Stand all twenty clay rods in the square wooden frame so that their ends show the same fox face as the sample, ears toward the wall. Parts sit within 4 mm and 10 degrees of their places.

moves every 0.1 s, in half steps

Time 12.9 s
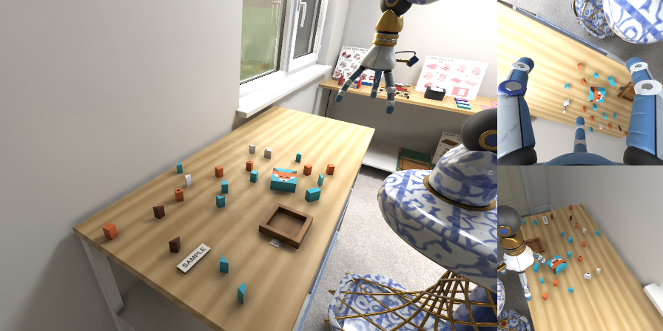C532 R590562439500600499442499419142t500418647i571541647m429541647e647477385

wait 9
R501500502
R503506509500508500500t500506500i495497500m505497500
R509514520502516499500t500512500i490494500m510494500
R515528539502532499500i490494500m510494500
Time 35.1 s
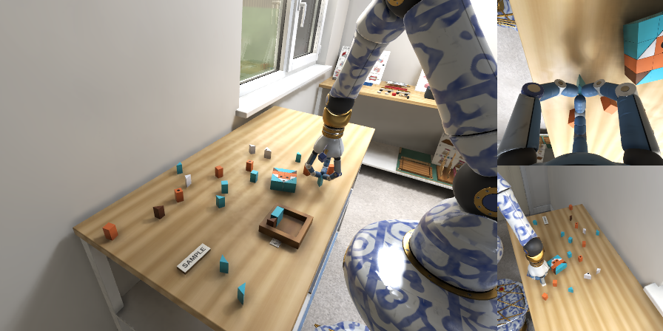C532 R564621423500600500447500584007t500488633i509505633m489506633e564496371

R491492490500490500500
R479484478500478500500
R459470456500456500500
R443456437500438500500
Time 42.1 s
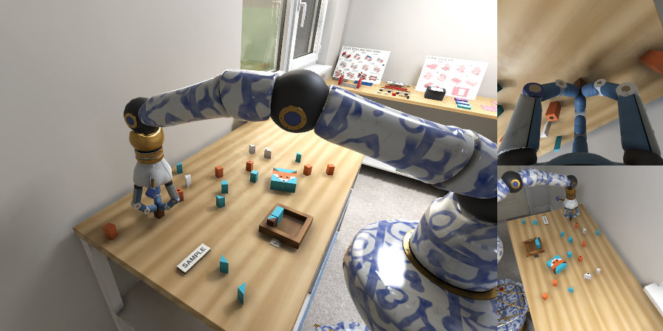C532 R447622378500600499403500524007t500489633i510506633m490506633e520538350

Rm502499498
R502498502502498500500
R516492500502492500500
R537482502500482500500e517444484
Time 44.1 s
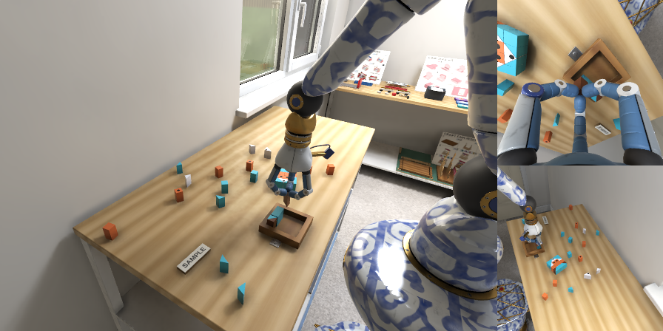C532 R530610383500600499473499404007t500489633i510506632m490506633e572484351

R500500500i498500500
hold
hold
hold
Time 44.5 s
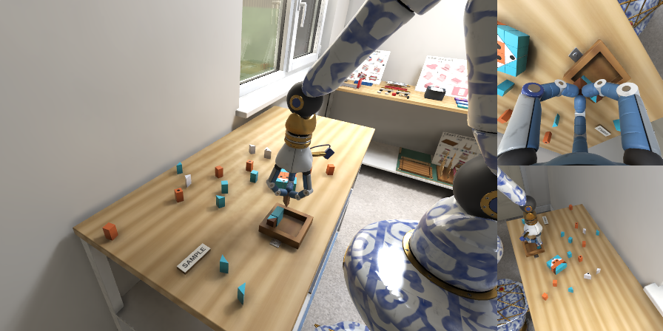C532 R530610383500600500473500404007t500489633i510506633m490506633e571484351

R500502502497496507500m502499499
R501506504496492511500
R503512503498494509500
R502518502
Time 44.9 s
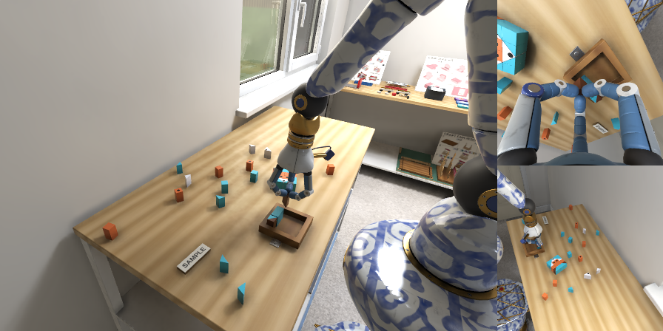C532 R530611383495600498476497403007t500489633i510506633m490506633e573484353

R498520500
R496522501
R496524501
R498524500
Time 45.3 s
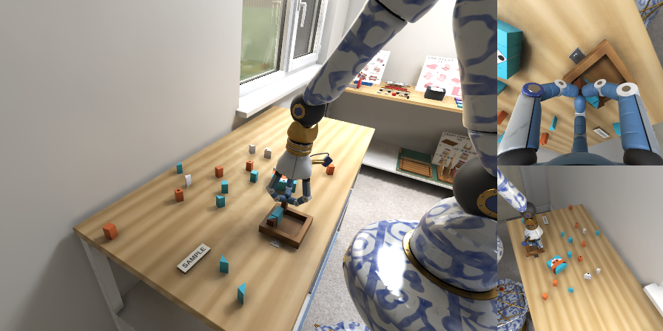C532 R530616383495600498476497403007t500489633i510506633m490506633e569486356

R500522502
R498518502
R497510505
R497504505
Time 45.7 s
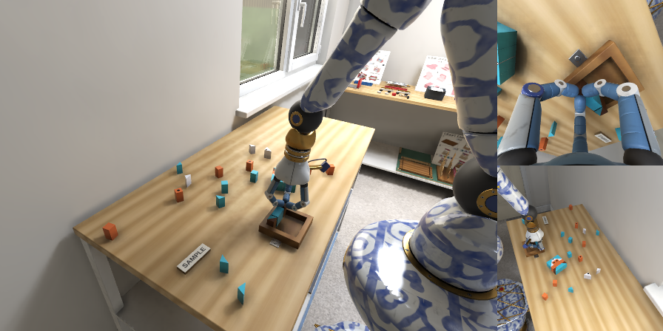C532 R529620384495600498476497403007t500489633i510506633m490506633e567488358

hold
hold
hold
R502500500500502502500t500501500i499500499m501499499
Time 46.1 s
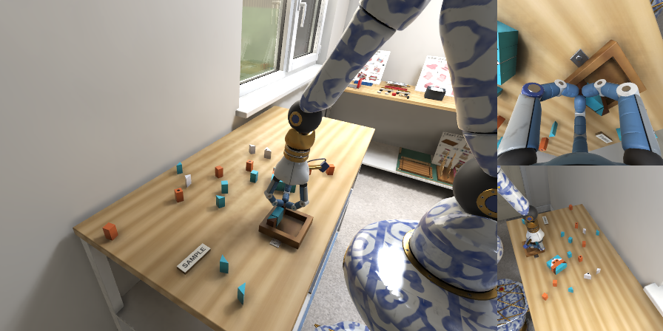C532 R529620384495600498476497403007t500489633i510506633m490506633e567488358

R502502500t500500501i499500500m501500500
Rt500499500i501501500m499501500
R500498500t500498500i502501500m498501500
R500492500t500497499i503502500m497502500
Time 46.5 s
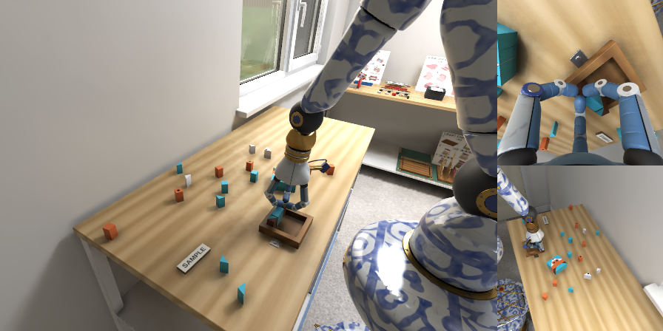C532 R530620384494600498475497403009t500488633i511507633m489507633e567488358

R500484498t500492500i506503500m494503500
R489474488500506500500
R477470472500514498500t500495500
R453468445499526496500e488490449
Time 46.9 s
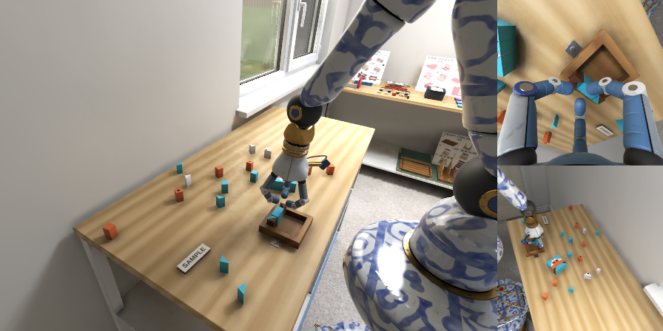C532 R526615380495600499469497405022t500481633i516509633m484509633e569486354

R433470421497538497500e478494441
R424480409497544497500
R424492409499544496500
R421502407499544496500
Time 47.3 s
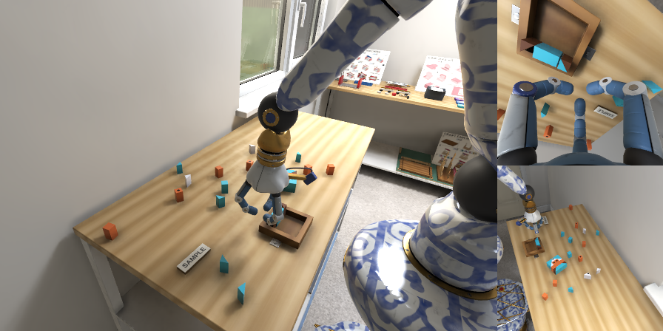C532 R511611362497600500441498419022t500480632i516510633m483509633e563486343

R421508407499544496500
R422522409498546498500
R427536414498544498500
R444538433500532498500
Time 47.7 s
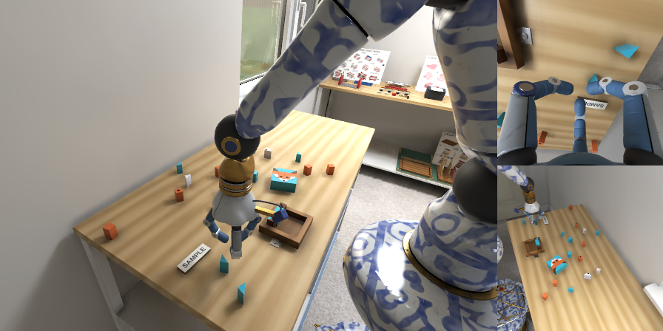C532 R495617343500600500419500441022t500480632i516510633m483509633e550492333

R464532457500520500500
R483518481498510502500
hold
hold
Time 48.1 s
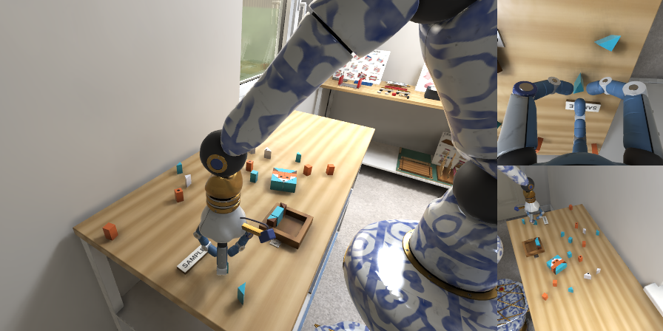C532 R492620339500600500415500447022t500480632i516510633m483509633e545496330

R502498502500500500500
hold
R500500500
R500502500t500503500i497498500m503499500
R500506500500498500500t500505500i496497500m505497500
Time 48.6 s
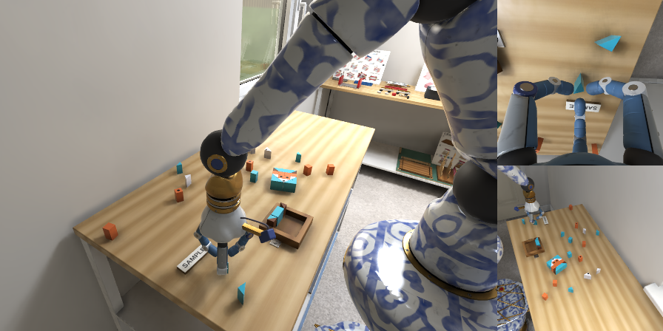C532 R492620339500600500416500446020t500482632i515509633m484509633e545496330

R500510500500496500500t500505500i496497500
R500508500t500504500i495497500m505497500
R500504500500498500500t500504500i495498500m505497500
Rt500504500i495498500m505497500
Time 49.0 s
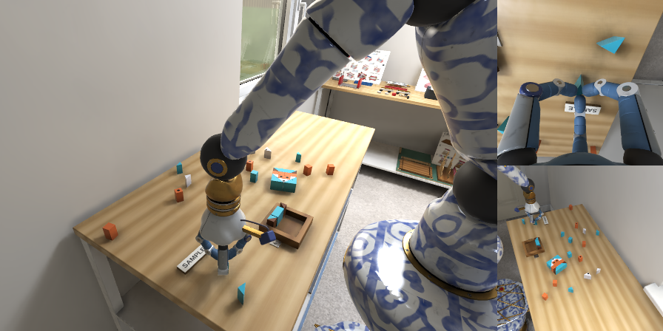C532 R492622339500600500417500445008t500487633i510506633m490506633e544497330

Rt500504500i495497499m505497499
Rt500500499i499499499m501499499
Rt500501499i498499498m502499498
hold
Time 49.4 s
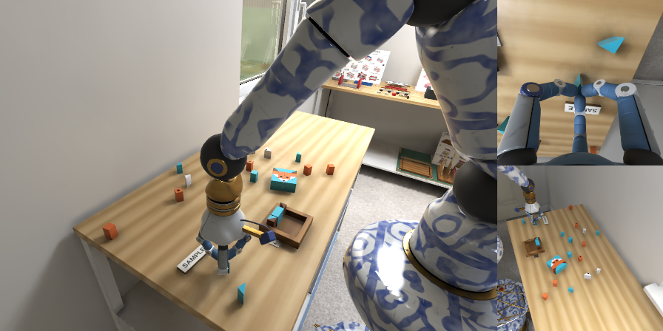C532 R492622339500600500417500445007t500488633i509505633m491505634e544497330

hold
Rt500501499
R500498502
R509492512500502500500
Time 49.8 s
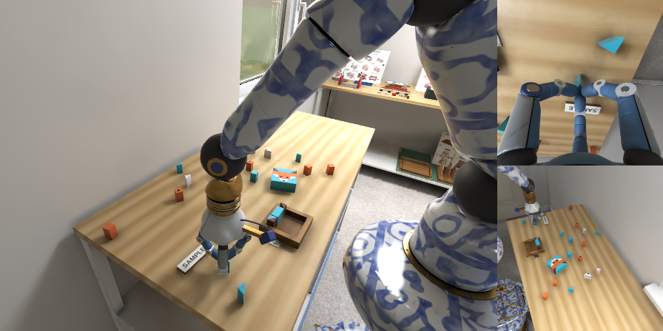C532 R492621340500600500417500445007t500488633i509506633m491505633e544497330

R521482528500506500500
R541468556500512500500e534474515
R557458581500518500500
R568450591500520500500
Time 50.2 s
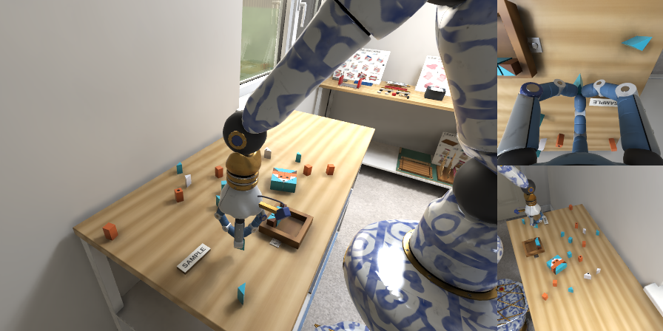C532 R501614353500600500412499453006t500487633i509506633m491505633e551492334

R568448593500520498500
R570458593500520498500
R569476595502520498500
R569492595502520498500
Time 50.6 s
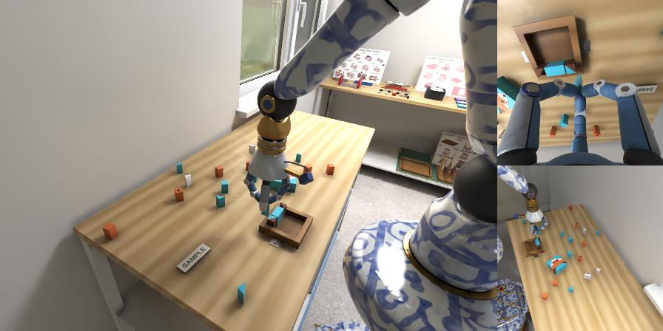C532 R516607372500600499406500466006t500487633i509506633m491505633e563486340

R565504590502518498500
R550512569500514500500
R532516542500510500500
R515512519
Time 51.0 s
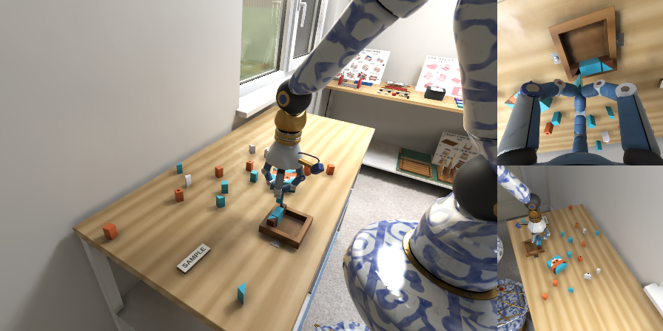C532 R525610384500600499403499475006t500487633i509506633m491505633e564486347

hold
R500500502502500498500
hold
hold
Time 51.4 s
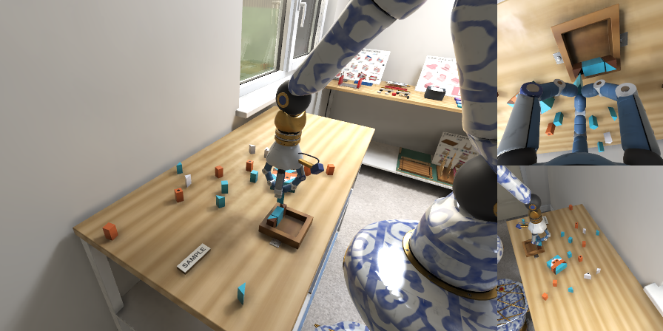C532 R525610385501600500403501476006t500487633i509506633m491505633e564487347

R498502498500500502500i499498499m501498499
R497506497501498504500
R498512498
R500516498500500502500
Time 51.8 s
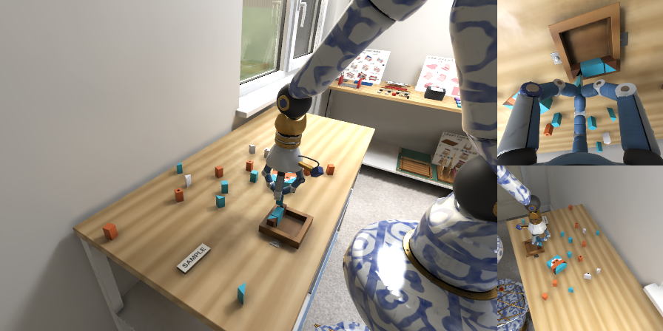C532 R525612385499600500403499475007t500487633i509505633m491505633e563487347

R505520493
R509522488
R506522490
R502522498
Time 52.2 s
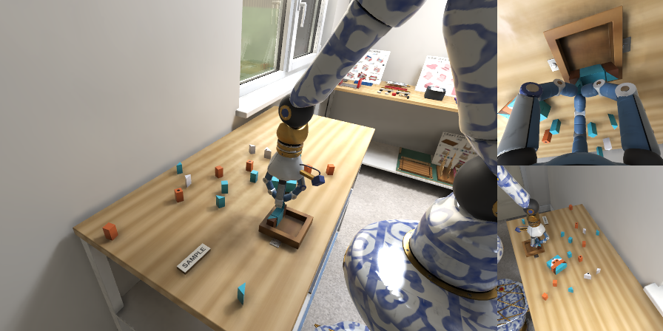C532 R526616383499600500403499475007t500487633i509505633m491505633e562488348

R500520500
R498516502
R498510500
hold
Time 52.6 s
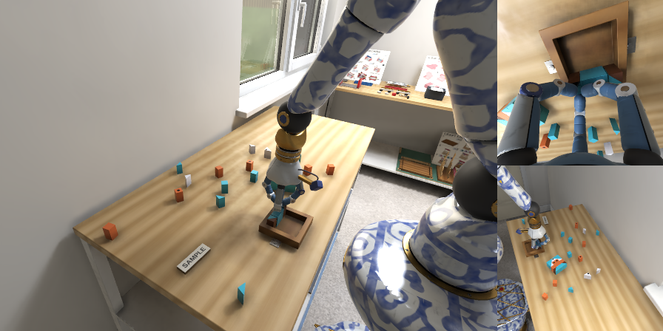C532 R526619383499600500403499475007t500487633i509505633m491505633e559490350

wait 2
Rt500501499i500499499m501499499
R502500502t500500501i499500500m501500500
Rt500499500i501501500m499501500
R502498500t500498500i502501500m498501500
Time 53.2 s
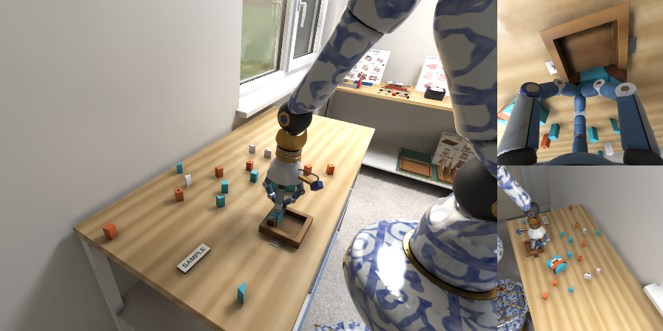C532 R526619383499600500403499475007t500487633i509505633m491505633e559490350

R500494500t500496500i505503500m495503500
R498488498t500491500i509505500m491505500
R483480496t500488500i511507500m488507500
R461470492498498502500t500492500i509505500
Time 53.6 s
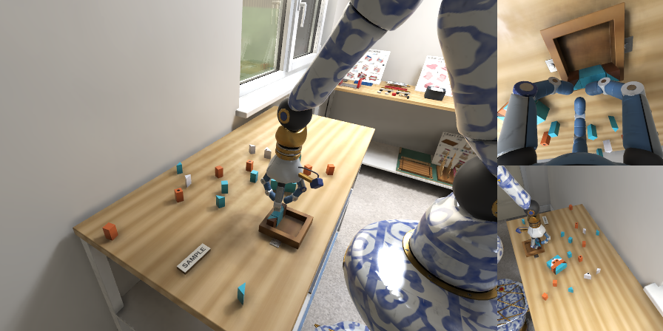C532 R524617383499600500403499475024t500478633i517510633m483509633e560489349

R425464484499496506500
R392462477502494510500e476506475
R376474471502492510500
R374490469502494510500
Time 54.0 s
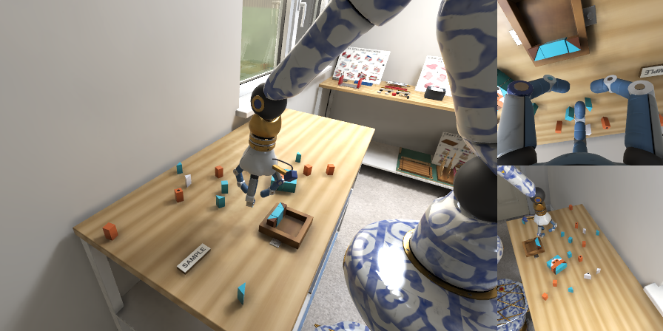C532 R504610378494600501404494471035t500475633i522513633m477513633e556490344

R375500473502494510500
R375500473503494512500m501500500
R373500472503494512500m501500499
R373500472503494512500
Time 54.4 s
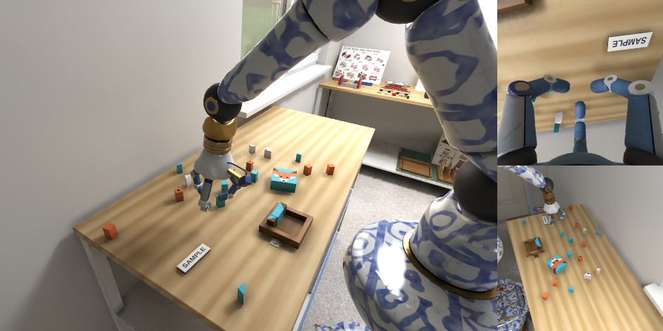C532 R478610372487599502406489467035t500475633i522513633m478513633e544498342

R374502471503492512500
R373502472503492514500
R375500473503494514500
R373504473503494512500
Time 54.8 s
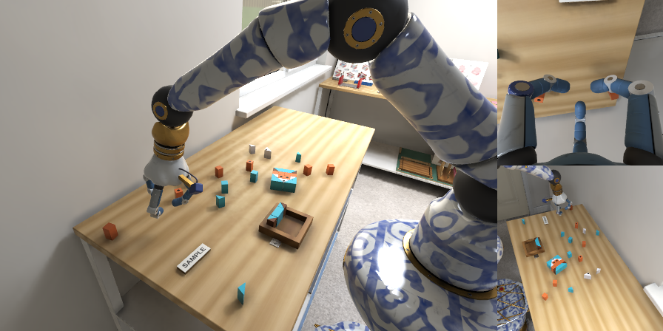C532 R451610366480598503409483462035t500475633i522513633m478513632e532511341

R373520473503494512500
R378536476503494512500
R405540480503496512500
R442534489
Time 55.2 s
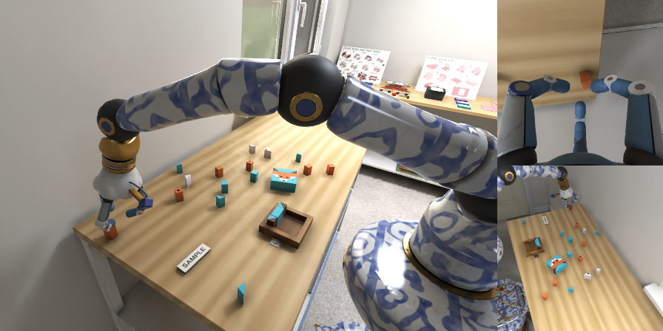C532 R427616361475597504412479458035t500475633i522513633m478513632e520533341

R472518496501498506500
hold
hold
hold
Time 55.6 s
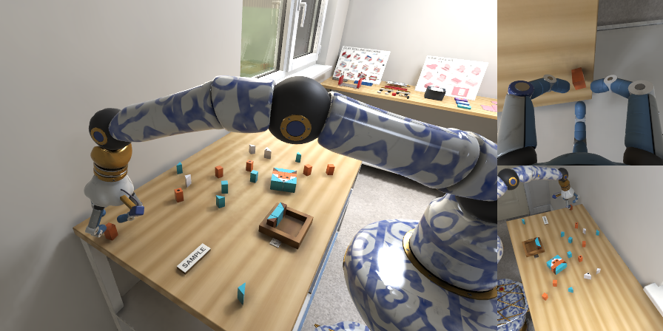C532 R424618360473596504413477457035t500475633i522513633m478513632e518538341

R500508502t500503499i497499499m502498500
R500518502498502502500t500505499i495497499m504497500
R500522502i495497500
R500518502t500504500i496498500m504498500
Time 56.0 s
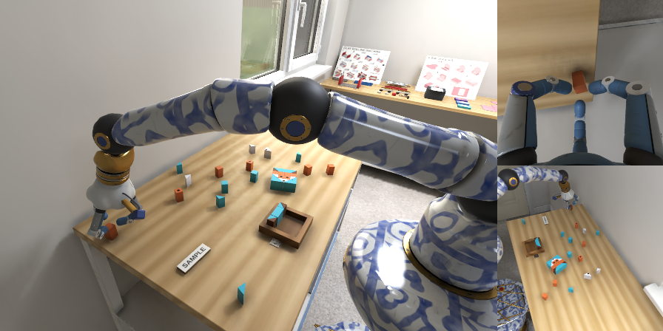C532 R424621360472596504413476458027t500479632i518511632m481511632e518539341

R500512500t500503500i496498500m504498500
Rt500503500i496498500m504498500
Rt500503500i496498500m504498500
Rt500504500i496498500m504498500
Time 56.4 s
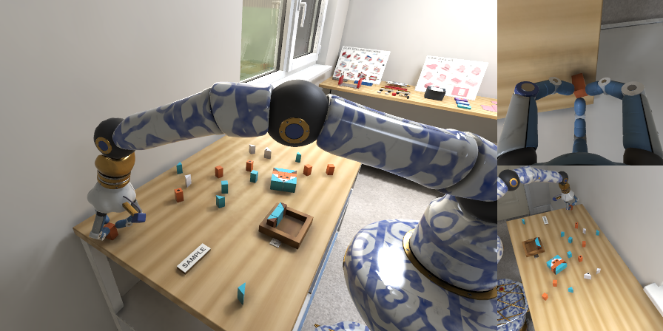C532 R424622360472596504413476458019t500482633i515509633m485509633e518540341

Rt500500499i499499499m502499498
Rt500500499i498499498m503498497
hold
R502498502i499499499m502498498
